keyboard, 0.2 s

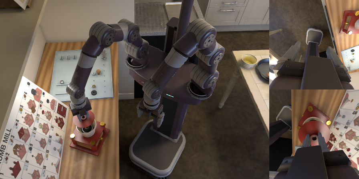R -262 1049 652, -1 100 -1, -90 -1 -44, 28. L 74 956 586, 0 100 0, -85 0 53, 94. Base. Camera 1292, 0 78 62, 100 0 0

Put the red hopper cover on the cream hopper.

R> d1 f14 x28
